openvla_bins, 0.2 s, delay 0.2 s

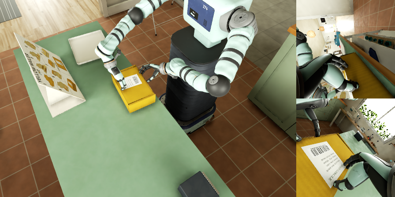R -149 -77 1104, 0 57 82, 56 68 -47, 48, tips 15 9 104, 18 70 105, 3 69 105. L -18 -126 1156, -72 62 32, 48 77 -42, 51, tips 17 -7 105, 19 -69 105, 1 -72 108. Base. Camera 1775, -1 -56 -83

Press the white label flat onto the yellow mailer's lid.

128 125 123 128 128 128 156 128 128 128 128 128 129 128 128 128 134 124 128 128 128 128 114 126 128 128 128 128 128 128 128 128 128 128 128
